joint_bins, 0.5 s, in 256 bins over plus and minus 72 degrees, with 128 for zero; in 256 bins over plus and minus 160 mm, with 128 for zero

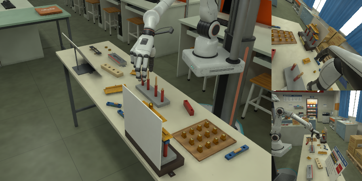R joints -25 10 114 39 33 -76, 538 330 173, 0 6 -100, 56 83 5, 103, tips 21 5 177, 33 128 178, 9 131 178, -14 57 93, -30 56 85. Torso joints 476. Base. Camera 788 1483 781, -14 -84 -52, -98 18 -2

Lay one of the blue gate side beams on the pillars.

134 160 92 118 138 124 122 128 139 128 128 113 128 128 112 128 128 128 128 128 128 128 128 128 128 128
